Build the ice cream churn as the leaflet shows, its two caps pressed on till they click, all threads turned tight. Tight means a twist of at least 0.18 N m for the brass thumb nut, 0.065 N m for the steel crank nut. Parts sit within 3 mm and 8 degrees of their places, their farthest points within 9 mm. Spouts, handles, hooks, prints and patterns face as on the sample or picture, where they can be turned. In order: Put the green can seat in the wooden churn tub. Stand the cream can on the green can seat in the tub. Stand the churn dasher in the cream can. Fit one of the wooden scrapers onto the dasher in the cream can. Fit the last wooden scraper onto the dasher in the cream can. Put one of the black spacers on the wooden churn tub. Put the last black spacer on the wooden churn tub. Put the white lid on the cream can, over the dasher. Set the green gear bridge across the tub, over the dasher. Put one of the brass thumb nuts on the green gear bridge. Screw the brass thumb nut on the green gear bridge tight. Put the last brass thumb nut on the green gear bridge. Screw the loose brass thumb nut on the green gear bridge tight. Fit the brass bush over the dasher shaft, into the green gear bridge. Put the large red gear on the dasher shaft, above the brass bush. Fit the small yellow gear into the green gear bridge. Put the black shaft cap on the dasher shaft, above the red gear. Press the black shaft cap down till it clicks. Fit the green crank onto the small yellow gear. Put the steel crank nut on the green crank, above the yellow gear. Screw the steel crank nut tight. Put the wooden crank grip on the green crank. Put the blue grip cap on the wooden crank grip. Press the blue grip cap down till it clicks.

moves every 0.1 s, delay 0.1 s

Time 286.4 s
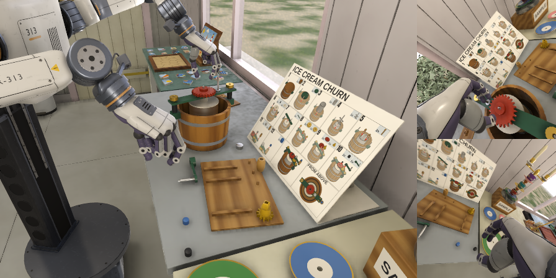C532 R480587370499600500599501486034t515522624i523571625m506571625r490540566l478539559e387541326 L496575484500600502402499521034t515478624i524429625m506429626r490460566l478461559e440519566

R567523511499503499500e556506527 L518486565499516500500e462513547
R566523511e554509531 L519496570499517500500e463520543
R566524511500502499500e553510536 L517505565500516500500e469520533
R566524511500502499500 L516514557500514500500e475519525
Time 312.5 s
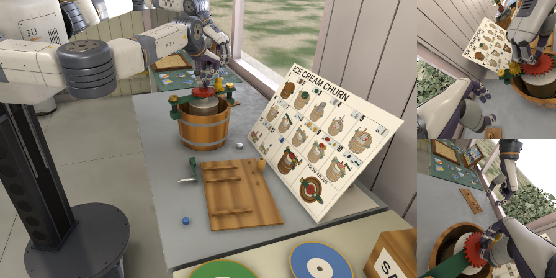C532 R494587477504600502546496589009t515535624i524558626m506559625r490542557l478542552e440543385 L507581521500600500416500554034t515478624i524429625m506429626r490460566l478461559e422531586

hold
Rt501508498i499497499r500501499
Rt501510497i499496498m499495498l500500499
Rt501508498i499497499m500496499
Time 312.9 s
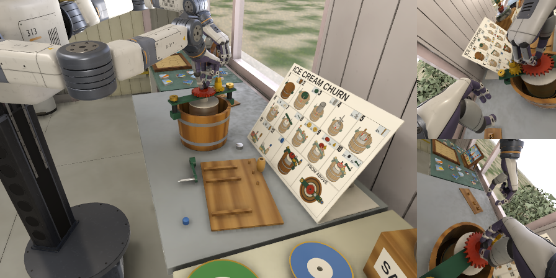C532 R494587477504600502546496589009t515535624i524558625m506559625r490543556l478542551e440544384 L506581521500600500416500554034t515478624i524429625m506429626r490460566l478461559e422531586

Rt500502500i500499500m500499500l500500501
Rt500499500i500501500m500501500r500499501l500500501
Rt500497500i500503500m500503500
Rt500496500i500504500m500504500
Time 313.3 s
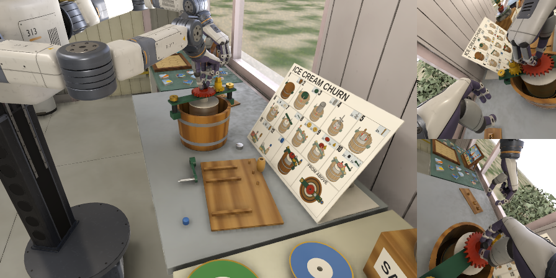C532 R494587477504600502546496589012t515533624i524559625m506560625r490542557l478542552e440544384 L506581521500600500416500554034t515478624i524429625m506429626r490460566l478461559e422531586

Rt500497500
Ri500503501m500501500
Ri500503501
R501499500
